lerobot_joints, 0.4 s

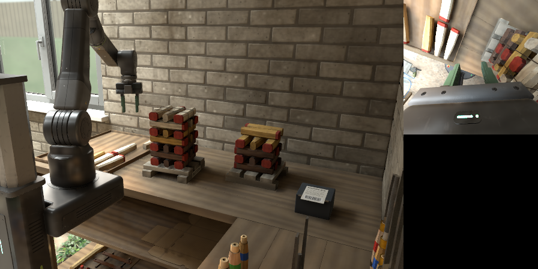R joints -23 30 88 -1 66 -8, 506 114 278, -5 -4 -100, 52 -85 0, 47. Torso joints 517. Base. Camera -689 -893 625, 84 45 -29, 48 -88 1
{"j1.pos": -22.8, "j2.pos": 30.3, "j3.pos": 87.8, "j4.pos": -0.9, "j5.pos": 65.6, "j6.pos": -8.1, "grip.pos": 43, "t1.pos": 517.3, "forward.pos": 0.0, "left.pos": 0.0, "turn_left.pos": 0.0}

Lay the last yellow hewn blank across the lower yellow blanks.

{"j1.pos": -32.0, "j2.pos": 36.0, "j3.pos": 92.7, "j4.pos": 0.2, "j5.pos": 53.9, "j6.pos": 11.0, "grip.pos": 43, "t1.pos": 517.3, "forward.pos": 0.1, "left.pos": 0.1, "turn_left.pos": 0.0}
